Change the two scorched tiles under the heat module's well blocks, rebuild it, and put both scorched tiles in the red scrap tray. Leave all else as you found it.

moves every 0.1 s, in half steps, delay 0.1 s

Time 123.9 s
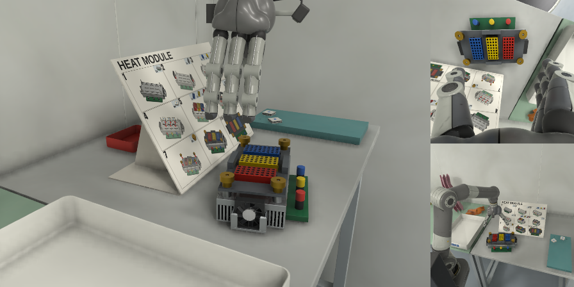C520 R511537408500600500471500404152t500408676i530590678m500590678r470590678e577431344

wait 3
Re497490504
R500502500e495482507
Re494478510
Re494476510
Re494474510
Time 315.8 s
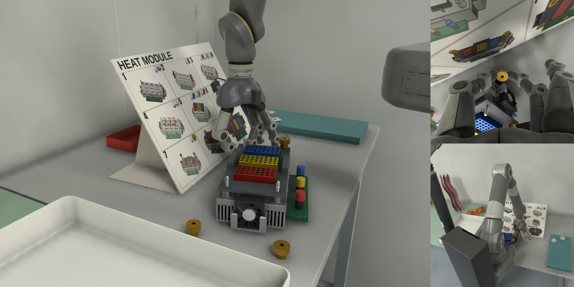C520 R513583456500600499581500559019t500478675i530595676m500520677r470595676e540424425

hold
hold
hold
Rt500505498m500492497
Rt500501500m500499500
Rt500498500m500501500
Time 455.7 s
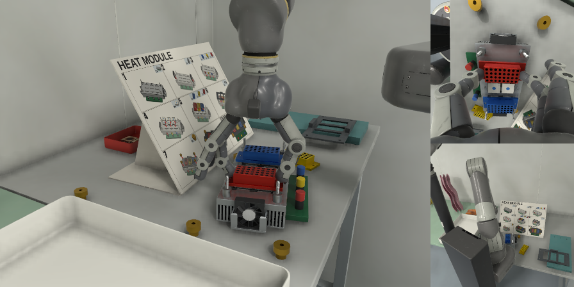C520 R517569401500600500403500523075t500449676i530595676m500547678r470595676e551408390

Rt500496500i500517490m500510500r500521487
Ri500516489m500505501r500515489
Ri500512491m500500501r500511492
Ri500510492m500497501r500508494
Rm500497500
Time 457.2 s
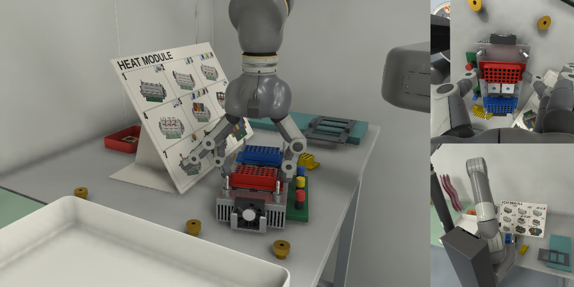C520 R517569401500600500403500523087t500444676i530622659m500554678r470622659e551408390

Ri500503497
hold
R501496502i500503497
R501482502
R504466503
R511460517500504500500i500503497
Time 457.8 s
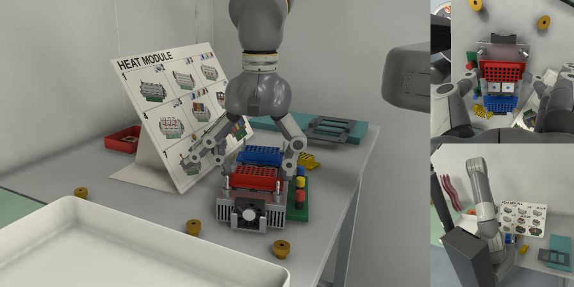C520 R517567401500600500403500523087t500444676i530621660m500554678r470624658e554405389

R520464535500510500500
R532480558500516500500
R543494577500520500500i500503497
R549500583500522500500e510496538
R550500585499522498500i500503497
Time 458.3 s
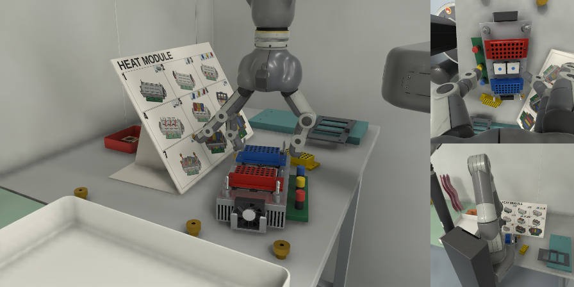C520 R525560416499600500406499535087t500444676i530619662m500554678r470624658e562401397

R547500584501522497500i500503497
R548500586502522499500i500503497
R550500585502522499500i500507494
R549502583500522500500
R548508581500522500500i500507494
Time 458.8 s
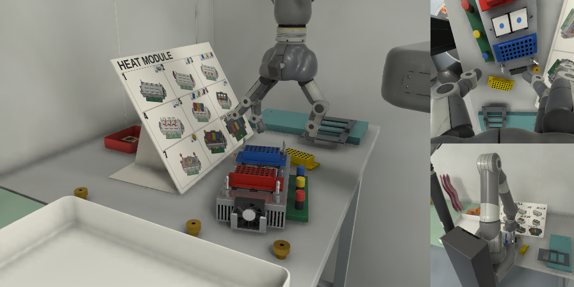C520 R539560439500600500416500554087t500444676i530620662m500554678r470624658e565401410

R545518580502522499500
R537540564502518499500
R526558547502512499500
R515558526502506499500
R507546510
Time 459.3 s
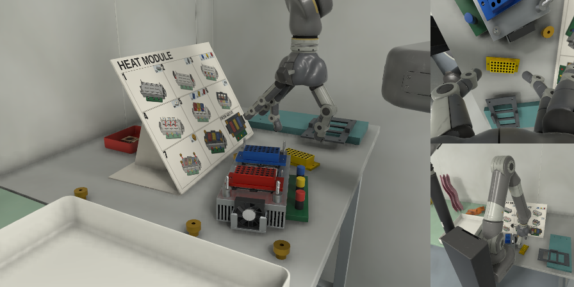C520 R548570457500600499426501567087t500444676i530625657m500554678r470624658e560409428

R502524499
R499506498
hold
hold
hold
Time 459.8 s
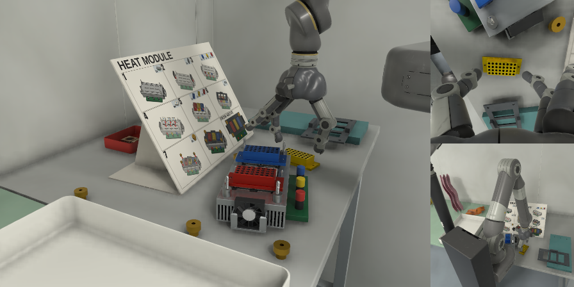C520 R549575457500600500426500567087t500444676i530625657m500554678r470624658e559411431

hold
R500500500
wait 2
R500520500
R499538498
R499538498
R500528500
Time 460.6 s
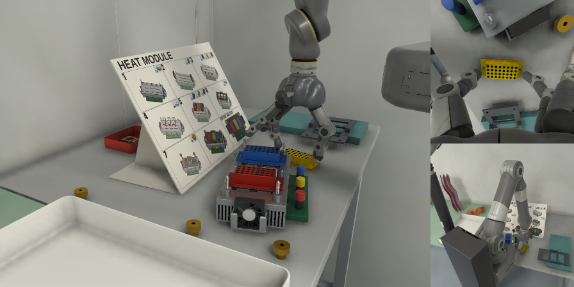C520 R549581457500600500426500567087t500444676i530625657m500554678r470624658e557416437

R502514499501502502500
hold
R500500500
hold
Rt500504500m500496500r500501499
Rt500512500m500488500
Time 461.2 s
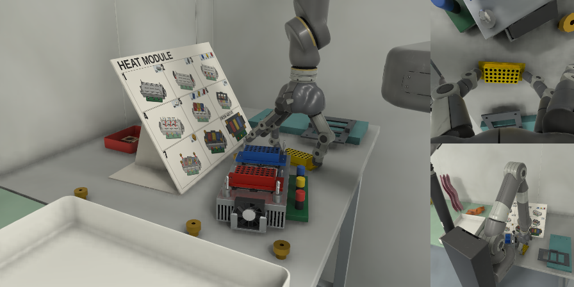C520 R549583457500600500427500568087t500444676i530625657m500554678r470624658e558417439

hold
Rt500511500m500489500
Rt500502500i500499501m500494499r500501499
Rt500503499i500496503m500492498r500498501
R500498500t500507499i500494505m500487498r500496503
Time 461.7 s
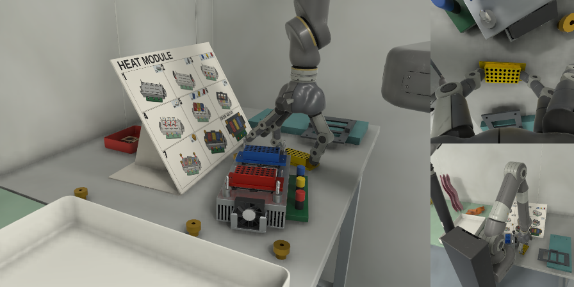C520 R549583457499600500427499568071t500452676i530624657m500546678r470622659e558417439

R500492500t500509499i500494505r500496503
R500482500t500510499i500492506m500487499r500498501
R500476500t500511499i500492506m500486498r500500499
R500476500t500512498i500492505m500484497r500501499
R500484500t500512498i500493505m500482497r500502499
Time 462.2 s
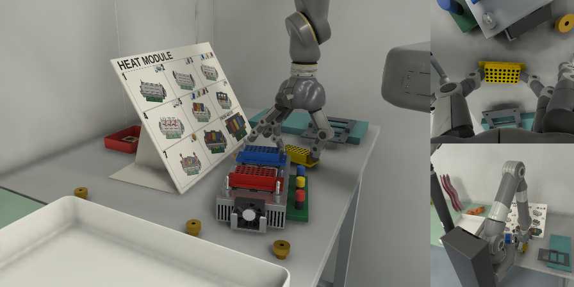C520 R549579457500600500427499568069t500453676i530613666m500545678r470610668e559414435

Rt500513498i500493505m500481497r500502498
Rt500513498i500492505m500479496r500502499
Rt500514498i500495503m500478496r500499500
R500494500t500515498m500477496r500495503
R499474498t500516497i500496502m500476495r500494504
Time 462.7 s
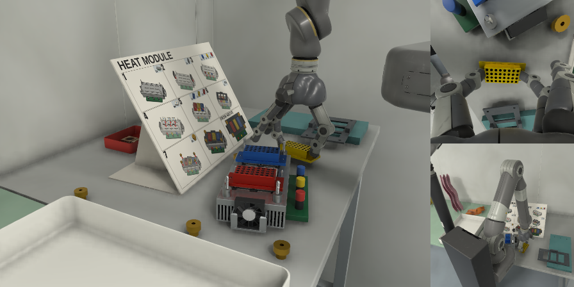C520 R549578457500600500427500568068t500453676i530604672m500545678r470611668e559413434

R496448496500498500500r500492504
R488426481500492500500e516454411
R478416464499488498500i500496502r500495502e524450396
R462426443499480498500i500496502r500494503e530458404
R452446428499474498500r500493503
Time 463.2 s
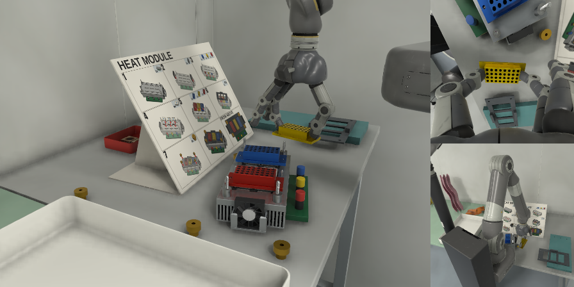C520 R545561451499600500422499563068t500454676i530599675m500545678r470601673e566401412

R444472416499472498500
R438488413500470500500
R437496411500468500500i500498500
R440500412500468500500
R444514416500470500500
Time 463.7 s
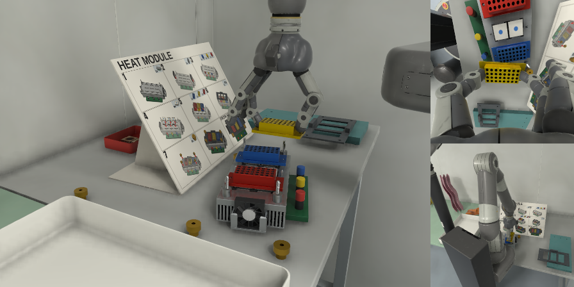C520 R529556428500600501408500538068t500454676i530595676m500545678r470595676e566399398

R451528426498474501500
R468540454498484501500
R489544483498494501500
R499528498
hold
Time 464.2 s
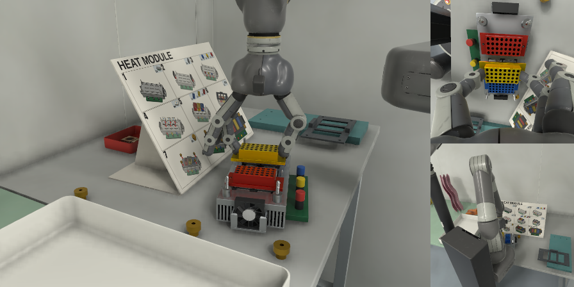C520 R521565414501600500403501523068t500453676i530595676m500545678r470594676e555405396

hold
hold
hold
hold
hold
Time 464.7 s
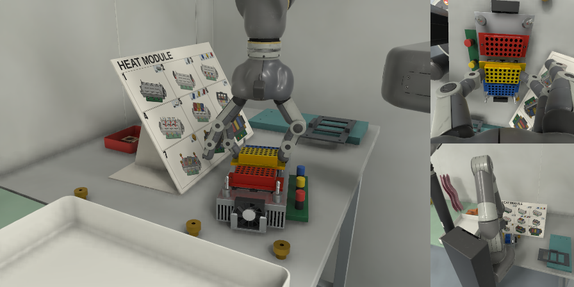C520 R520565414500600500403500523068t500453676i530595676m500545678r470594676e555405397

R500510500
R500520500
R500520500
R500512500
hold
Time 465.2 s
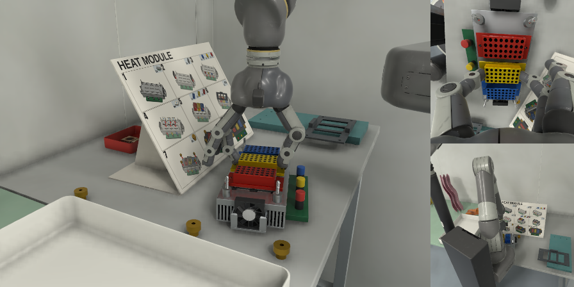C520 R520569414500600500403500523068t500453676i530595676m500545678r470594676e551407398

R500500500
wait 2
R500500500t500512498m500482497
Rt500504500m500494500
Rt500499500m500501500
Rt500498500m500502500
Rt500497500m500503500
Rt500496500m500504500
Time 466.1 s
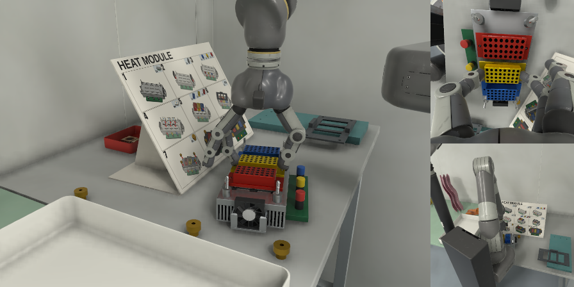C520 R520569414500600500403500523073t500451676i530595676m500547678r470594676e551407399

Rt500491500i500514493m500508500r500514493
Ri500530481m500507500r500530481
Rt500485500i500526483m500503500r500527483
Ri500514490r500515489
Rm500499500r500503498
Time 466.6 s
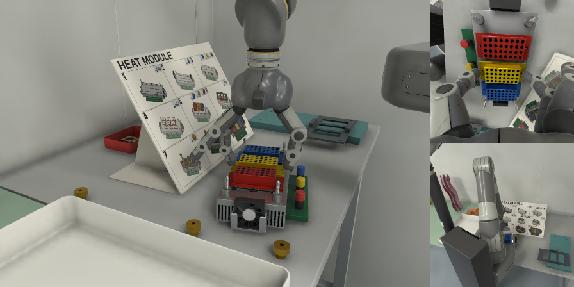C520 R520569414500600500403500523094t500437676i530622659m500554678r470622659e551407399

Rt500502500i500503497m500501500r500502498
Rt500508500m500501500
Rt500509500r500502498
Rt500502500i500501499m500499500
Rt500500499i500499501r500499501
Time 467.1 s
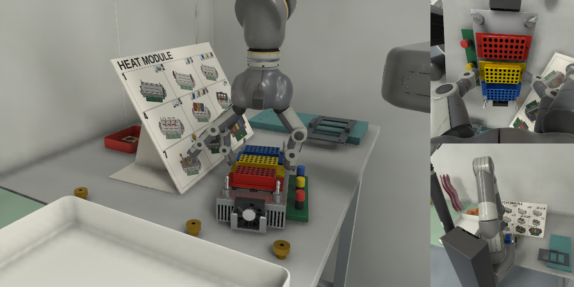C520 R520569414500600500403500523090t500440676i530624657m500553678r470624657e551407399

Rt500501500i500501500m500501500r500501500
R500496500t500499500m500499500
R500478500t500495500m500505500
R504458503t500487501i500499501m500514501
R513446518t500483500m500521500
R525444537500502500500t500485500
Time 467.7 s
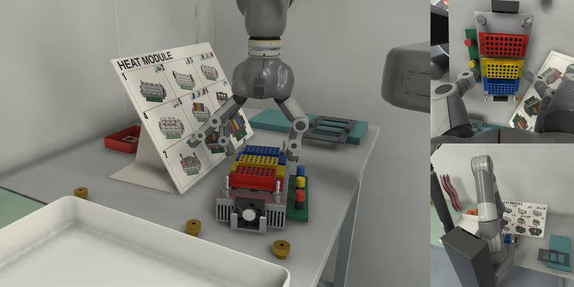C520 R521561416499600500403499523112t500431677i530625657m500566679r470624658e559402397

R542464562499506498500m500510499e545478513
R557488581499508498500
R563500589500508500500
R564502591502508499500t500499500
R565500588502508499500
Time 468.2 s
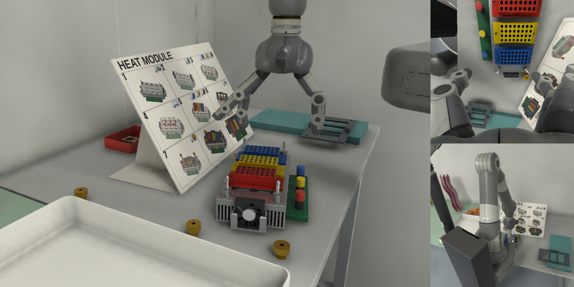C520 R536556437499600500404499529130t500422676i530625657m500575678r470624658e568399406

R562500587501506497500
R562502587501506497500
R563502589502508499500
R563500589502508499500
R563500589500508500500
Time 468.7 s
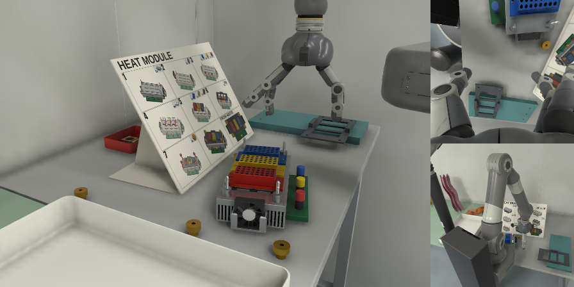C520 R553557462500600500406500535130t500422676i530625657m500575678r470624658e573400420

R563500589500508500500
R563500589502508499500e507514546
R562500587502506499500
R562500587502506499500
R563502589502508499500
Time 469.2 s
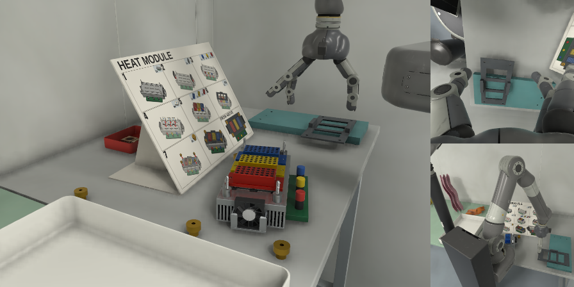C520 R570557486500600499409500541130t500422676i530625657m500575678r470624658e577404434

R560508588502508499500
R551534575500506500500
R541558560500506500500
R525562537
R509552513
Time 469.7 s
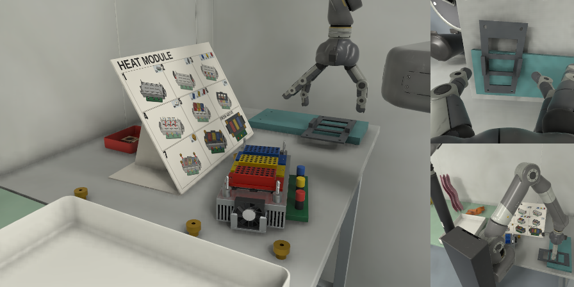C520 R583567505500600498411500546130t500422676i530625657m500575678r470624658e579415452

R502528499
R498510496
R500500500
hold
hold
hold
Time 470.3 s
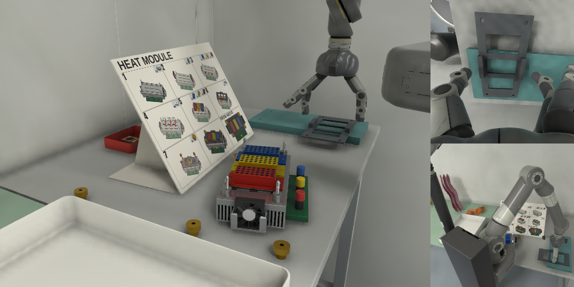C520 R583571505500600500411500546130t500422676i530625657m500575678r470624658e579417454

hold
R500518500
R500536500
R500540500
R500530500
hold
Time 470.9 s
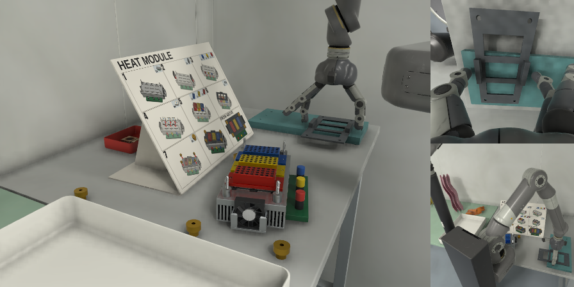C520 R583578505500600499411500546130t500422676i530625657m500575678r470624658e579422459

R500502500
hold
hold
Rt500509500m500492500
Rt500512500m500488500
Rm500488500
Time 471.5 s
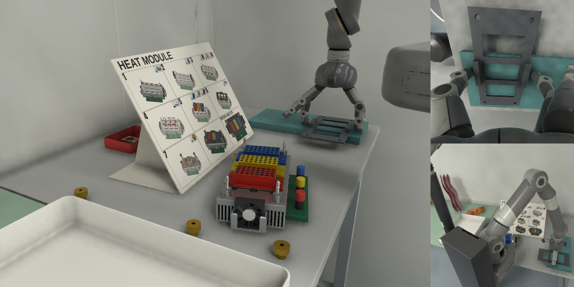C520 R583579505500600500411500546118t500428676i530625657m500569678r470624658e579422460

Rt500507500m500495500
Rt500497500m500495500
Rt500505502i500497503m500482501r500498502
Rt500514502i500493506m500470500r500494505
Rt500519502i500492506m500469499r500490508
R502496499t500523500i500492506m500467497r500491507
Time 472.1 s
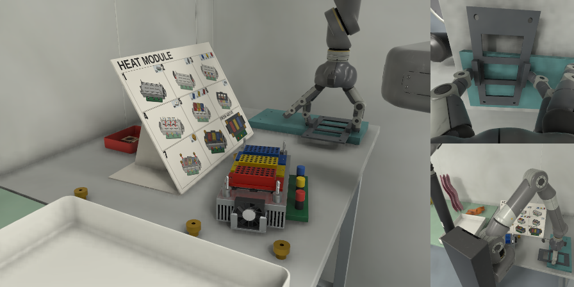C520 R583579505500600500411500546110t500429677i530621661m500562679r470620661e579422459

R502488499t500524500i500492506r500492506
R500480500i500492505r500492505e493488486
R500474500t500522500i500492505r500492505e493486481
R497478499i500492505r500492505
R500488500i500492505r500492505
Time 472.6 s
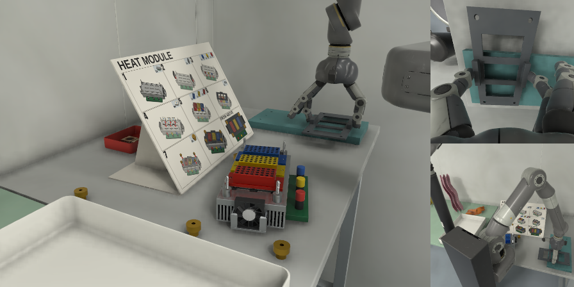C520 R583575505500600500411500546109t500430676i530608669m500563678r470607670e578419456

Ri500492505r500493504
Ri500492504r500496502
hold
R499486498r500498501
R498464496i500497501m500466497r500498501
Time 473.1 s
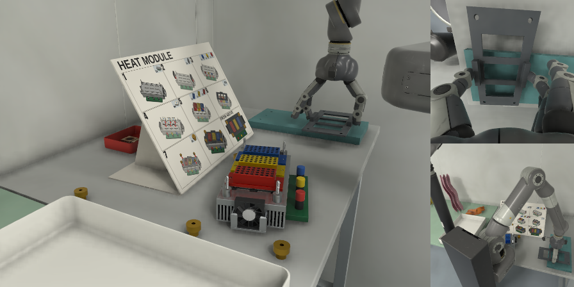C520 R583574505500600500411500546109t500430676i530597675m500563678r470600674e578418455

R490442485500498500500
R478428469
R464436451500496500500
R450458431499494498500
R444480421499494498500
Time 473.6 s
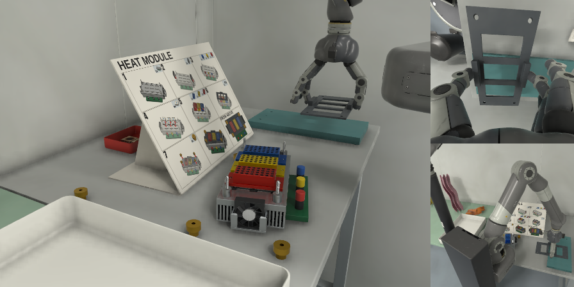C520 R577558496499600500410499544110t500430676i530595676m500563678r470598675e578407439

R441492418500492500500
R440498416500492500500
R440500416497494499500
R440498416497494499500
R441498418498492501500
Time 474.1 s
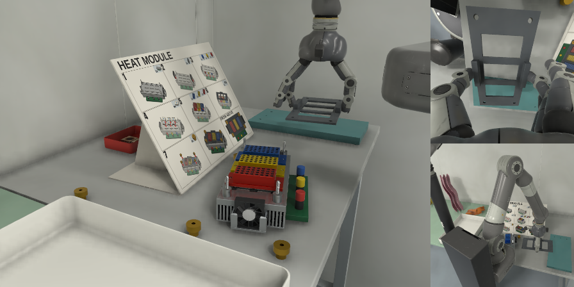C520 R561557473500600500408500539110t500430676i530595676m500563678r470598675e574402425

R442498417498492501500e480490452
R442498415500494500500
R440498416500494500500
R441498418498492501500
R442498417498492501500
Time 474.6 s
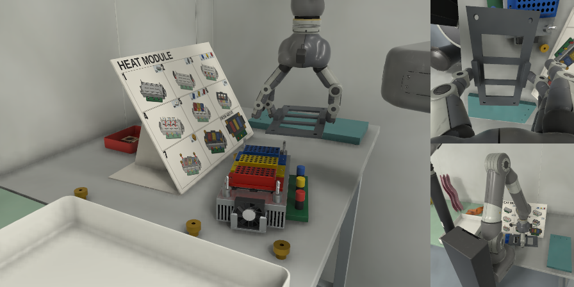C520 R545557450500600500405500532110t500430676i530595676m500563678r470598675e569400411

R441498418498492501500
R440498416498492501500
R441498418498494501500
R442498417500494500500
R443498419500492500500
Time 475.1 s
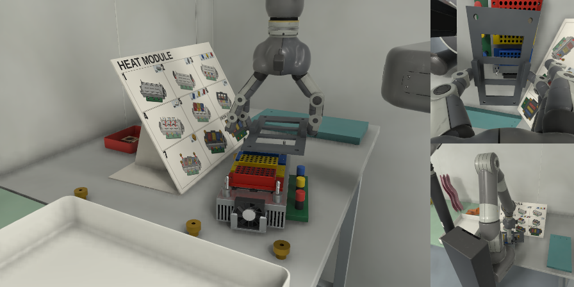C520 R529557427500600500403500526110t500430676i530595676m500563678r470598675e564400399

R453506434
R471520461499496503500
R487520484
R498508496
R500500500498500501500
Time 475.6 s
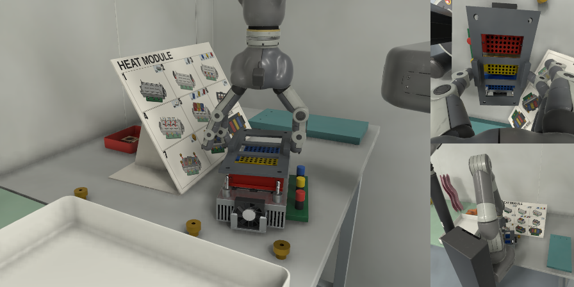C520 R520561415500600500402500522110t500430676i530595676m500563678r470598675e559403395

hold
hold
hold
hold
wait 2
R500506500
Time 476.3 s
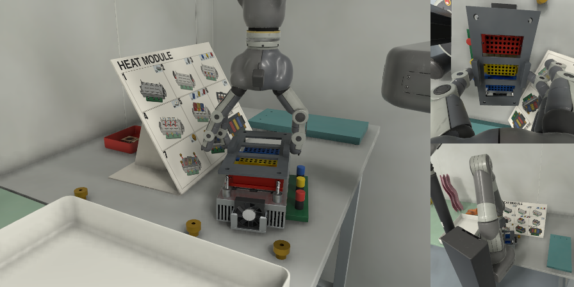C520 R520561415500600500402500522110t500430676i530595676m500563678r470598675e559403396

R500514500
R500516500
R500512500
hold
Rt500523501m500467497r500499500
